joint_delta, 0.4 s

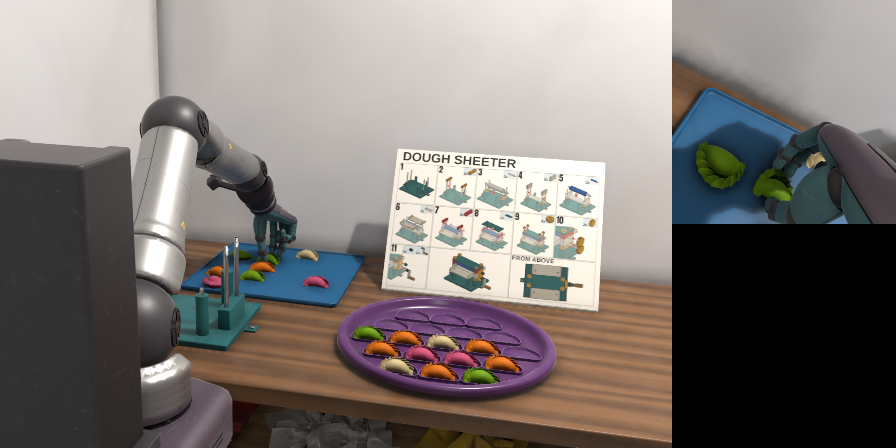R joints -13 56 -15 58 -2 32 24, 781 49 22, 0 0 -100, 97 -25 0, 28, tips 14 24 124, 24 67 126, 6 67 125, -10 40 65, -21 39 59. Torso joints 571. Base. Camera -701 -413 547, 94 20 -28, 22 -98 3

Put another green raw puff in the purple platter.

R510446507528499516475484t501505499i500497499m500498499r500501497l500501497 B500500500
